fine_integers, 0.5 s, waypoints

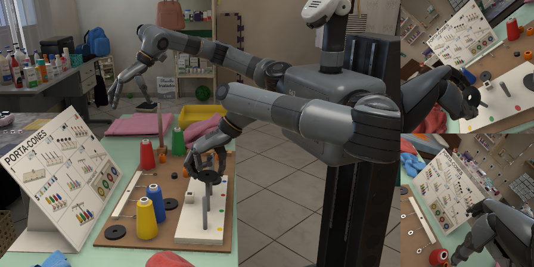R 600 -296 272, 0 0 -100, 100 0 0, 96, tips 17 -13 122, 29 106 123, 6 107 125, -18 107 121. L 458 48 152, 0 0 -100, -95 32 0, 52, tips 17 -11 124, 26 -79 124, 6 -79 124, -13 -41 60. Camera 749 888 623, -29 -88 -37, -95 32 -3
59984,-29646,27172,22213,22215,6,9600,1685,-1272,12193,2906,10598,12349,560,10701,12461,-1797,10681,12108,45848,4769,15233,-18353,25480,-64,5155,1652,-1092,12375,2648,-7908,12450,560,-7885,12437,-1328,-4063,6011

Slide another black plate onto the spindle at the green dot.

60002,-29640,27164,22202,22227,5,9600,1682,-1267,12194,2905,10594,12350,560,10698,12462,-1797,10677,12109,45921,4673,10615,-18395,25532,41,3704,1680,-1690,12357,2648,-7620,12396,560,-7618,12391,-1322,-4066,6002
